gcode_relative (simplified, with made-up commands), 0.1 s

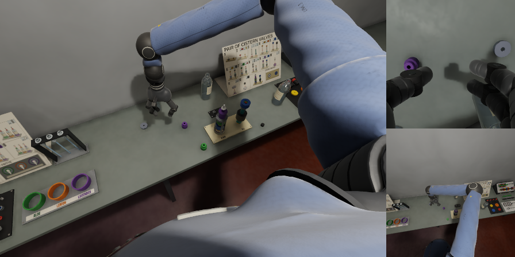R 720 -94 149, 0 0 -100, 56 83 0, 49, tips 0 -36 176, 15 35 178, -15 35 178. Base. Head -21 57. Camera 124 -31 888, 51 -19 -84, -36 -93 0

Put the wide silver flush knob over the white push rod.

G91 G1 X11.0 Y22.9 Z-13.9 A-0.2 B0.7 C0.0 S48.6
